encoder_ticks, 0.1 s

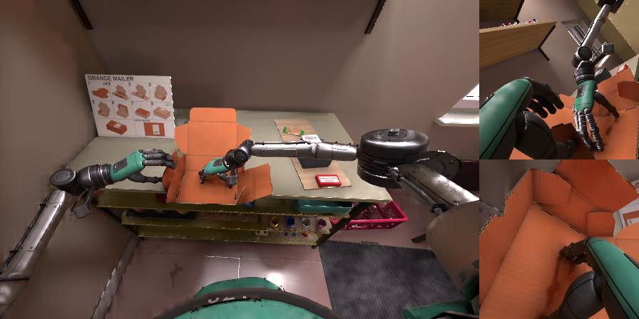R joints 76 27 -101 83 87 -32 -18, 481 34 15, 2 2 -100, 33 95 3, 96, tips 15 -11 122, 21 106 124, 4 106 125, -13 107 121, -28 105 102. L joints 5 35 1 98 113 -68 -78, 451 183 145, 26 -66 -70, -23 67 -71, 49, tips 14 -14 124, 21 -78 125, 4 -79 125, -12 -79 122, -28 -81 109. Torso joints 313. Base. Head -7 44. Camera 103 -11 549, 68 -9 -73, -12 -99 1
2911,2350,896,2996,3037,1683,1847,96,15,-11,122,21,106,124,4,106,125,-13,107,121,-28,105,102,2109,2448,2065,3163,3336,1275,1164,49,14,-14,124,21,-78,125,4,-79,125,-12,-79,122,-28,-81,109,313,0,0,2048,1969,2543

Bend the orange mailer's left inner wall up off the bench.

2904,2327,887,2964,3043,1663,1845,96,15,-8,123,21,106,124,3,108,126,-13,106,122,-29,105,102,2116,2437,2047,3175,3324,1286,1174,46,15,-18,124,21,-79,125,4,-79,126,-12,-79,122,-28,-81,109,312,0,0,2048,1970,2543
